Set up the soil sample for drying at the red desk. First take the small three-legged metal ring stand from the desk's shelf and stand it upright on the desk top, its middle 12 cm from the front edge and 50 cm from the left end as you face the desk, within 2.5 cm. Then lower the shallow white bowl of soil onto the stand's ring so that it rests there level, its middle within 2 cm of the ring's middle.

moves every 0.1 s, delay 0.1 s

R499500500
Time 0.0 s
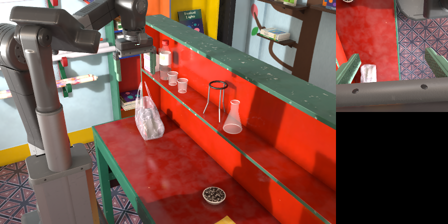C529 R473617509500600500411500454110e408569444

R503502502499498497500
R509504504497495493500
R517507507494491489500
R524510510493488484500
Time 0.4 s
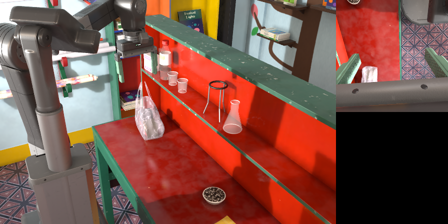C529 R476619510507600497414504449110e409569444

R527512511492486481500
R526511511491485480500
R526510512491485480500
R526509512491485480500
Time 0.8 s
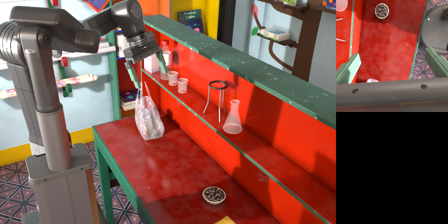C529 R487624515534593489430518431110e411569448

R526508511491485480500
R525508511491485480500
R524508512491484480500
R524508512492484480500
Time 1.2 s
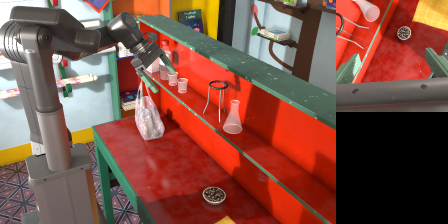C529 R497627519559580488450524417110e413569451

R524507512492485480500
R524507513491485480500
R524507514491485480500
R523507514492484480500
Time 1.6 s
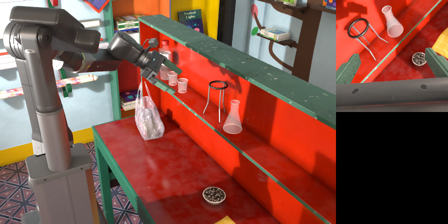C529 R509631526583555496481521404110e415569454

R523507514492484480500
R523507514491485480500
R522508514492486481500
R520508514493487483500
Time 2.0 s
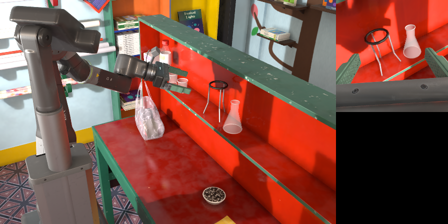C529 R519634532595529510508510401110e419570460

R515506510495489487500
R510504506496492492500
R505502503498496495500
hold
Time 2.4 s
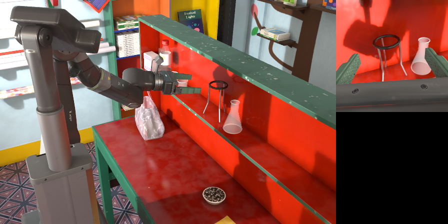C529 R526636536596515522522500403110e427571465

R499499500
hold
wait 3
R498498499
hold
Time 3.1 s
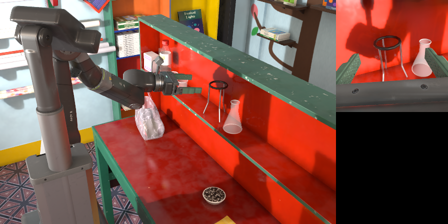C529 R526636536596514522523500403110e428571466

hold
hold
R506501503
R515503508
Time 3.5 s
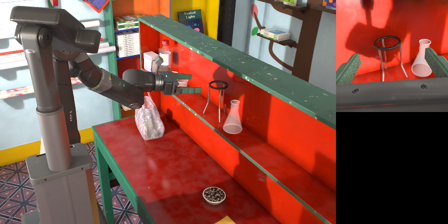C529 R526636536596514522523500403110e427571466

R526507513
R533508516
R535508514
R531506510
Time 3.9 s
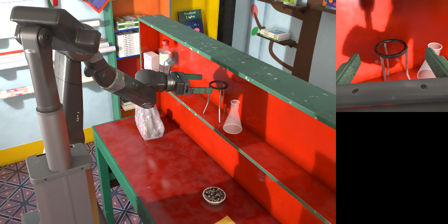C529 R538639542597514522522500403110e436574472

R524504506
R518503504
R514502502
R510501502
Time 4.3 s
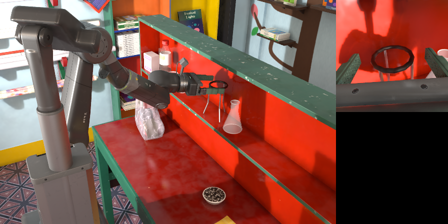C529 R549641545597514522522500403110e444578477

R504501501
hold
hold
R499499500500500500460
R499499500500500500460
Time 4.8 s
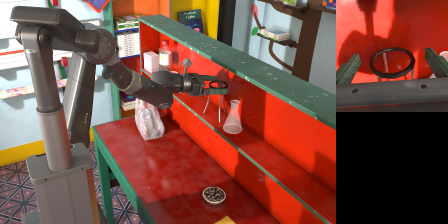C529 R551642546596514522523500403110e446578478

R499499500500500500460
hold
R499499499500500500472
hold
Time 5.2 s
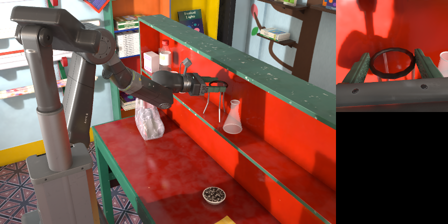C529 R551642546596514522523500403074e446578478

hold
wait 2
R497494499
R496489498
R495487498
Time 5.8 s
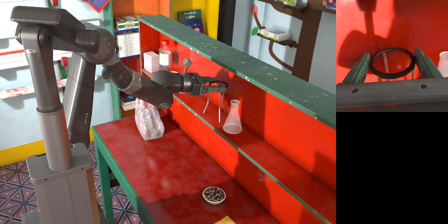C529 R551642546596514522523500403074e446578478

R496490499
hold
R499497499
hold
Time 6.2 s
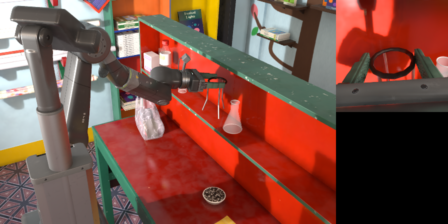C529 R550638545596514522523500403074e443577476

hold
R487499500
R473499501
R458498501
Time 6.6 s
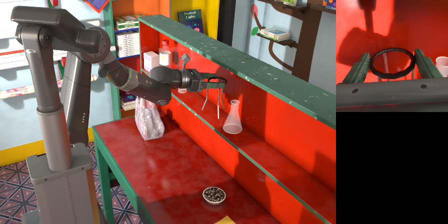C529 R548637545596514522523500403074e442577476

R450499502
R445500502
R444502502
R445505501
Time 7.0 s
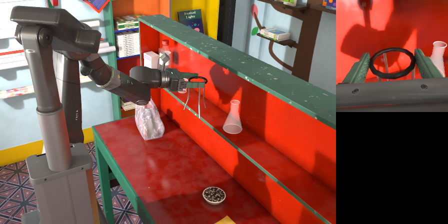C529 R528637546596514522523500403074e432573472

R446509501
R447516502
R449522502
R454529502
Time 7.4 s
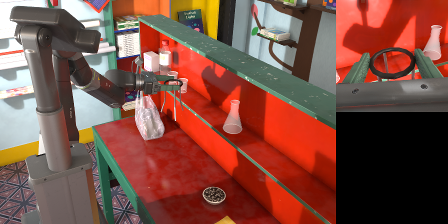C529 R505641546596514522523500403074e423572471

R459536501
R466543501
R473548501
R480552501
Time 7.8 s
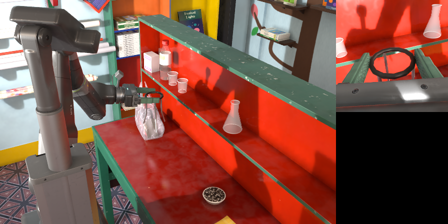C529 R487656547596514522523500403074e421574482

R486554500
R491554500
R495554500
R498555499
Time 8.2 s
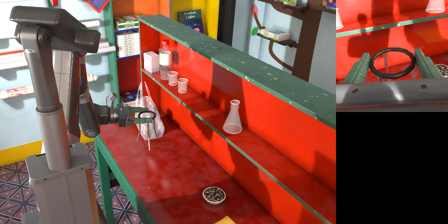C529 R481676547596514522523500403074e424585506

R499554499
R499549499
R499542499
R499530498
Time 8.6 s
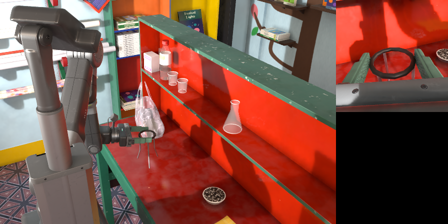C529 R480702547597514522522500403074e429604528

R500518499
R500508499
hold
hold
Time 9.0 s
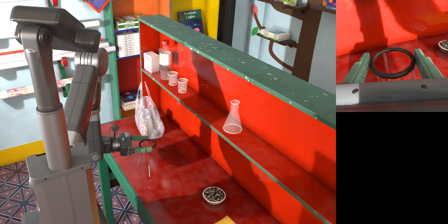C529 R480712547597514522522500403074e431613535

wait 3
R499500499
R499502499
R499503499
R500502499
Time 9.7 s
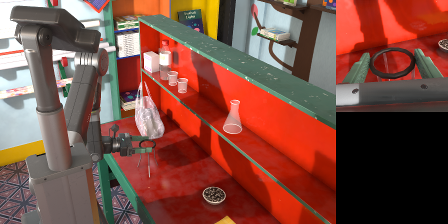C529 R480713547596514522522500403074e431614536

R500499499
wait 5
R499499499500500500536
hold
hold
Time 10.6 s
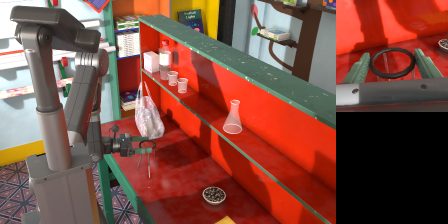C529 R480713547596514522522500403074e431614536

hold
hold
hold
hold
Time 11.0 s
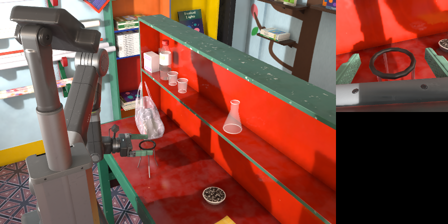C529 R480713547596514522522500403110e431614536

R499492498500501502500
R497481496500504505500
R502474490501508509500
R512473483501511512500
R527482475501512513500
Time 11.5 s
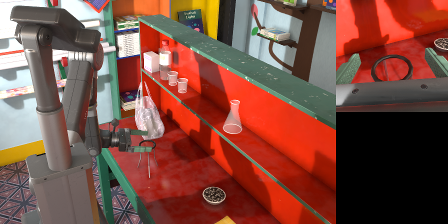C529 R480706546596521517517502401110e428604528

R539494469500511512500
R545501467500510511500
R546503467501510511500
R545504467501510511500
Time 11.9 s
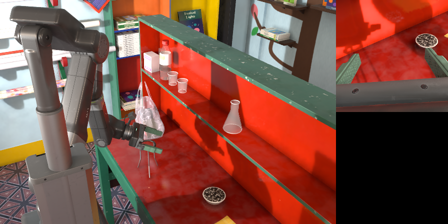C529 R495702534592538501500503400110e438592512

R545506467500510511500
R543510468500510510500
R541517469501509510500
R538526471501508509500
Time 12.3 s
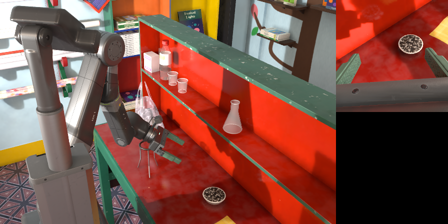C529 R513705522585551489486503401110e451590500

R535533473500506507500
R529536478500505505500
R523535482500504504500
R516527487500503503500
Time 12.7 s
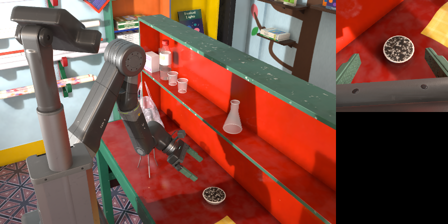C529 R531719509576562480474501403110e468597497

R510518491500502502500
R504509496
hold
R499499500
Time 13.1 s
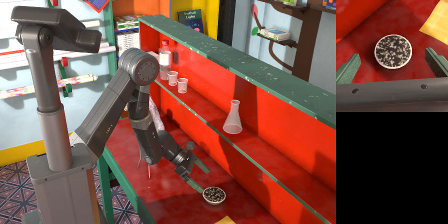C529 R536728505573564478471500404110e476604497

hold
hold
R503505499
R508512497
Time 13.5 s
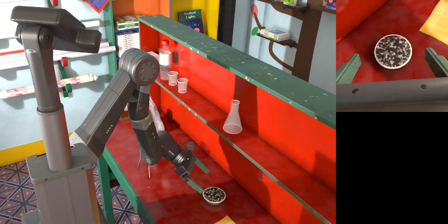C529 R536728505573564478471500404110e476604497

R513520495
R516525493
R515524494
R512519495
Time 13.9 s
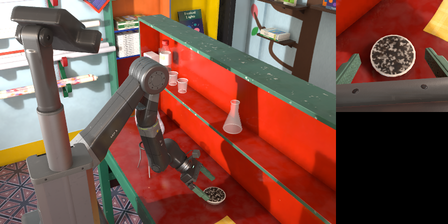C529 R542738503573564478471500404110e484611497

R509514496
R507510497
R503506498
R500502500
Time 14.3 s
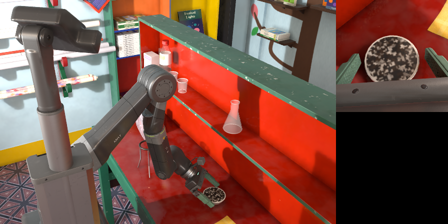C529 R547743501573564478471500404110e490617496

hold
R499499500500500500473
hold
hold
hold
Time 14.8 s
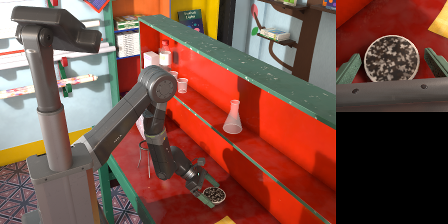C529 R547744501573564478471500404097e490618496

hold
R499493500
R499484500
R499480500500500500490
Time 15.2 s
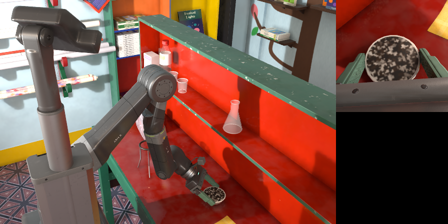C529 R547743501573564478471500404090e490617496

R499483500
R500489500
hold
hold
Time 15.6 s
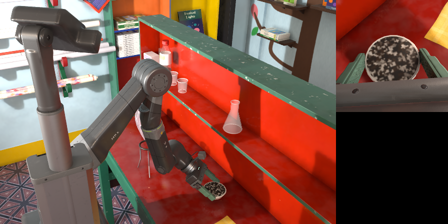C529 R547736501573565478471500404090e486612494

hold
hold
R491493505
R483485511
R473477517
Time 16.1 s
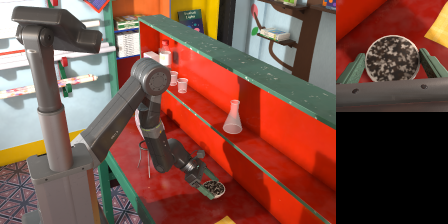C529 R546735502573565478471500404090e485611495

R467472521
R464469523
R463468524
R463468524
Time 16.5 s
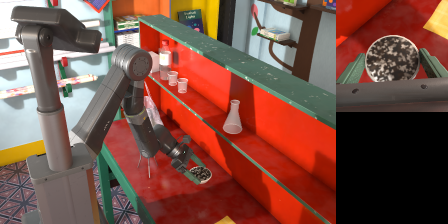C529 R533724510573565478471500404090e470601500

R463469524
R464469524
R463469524
R462471524
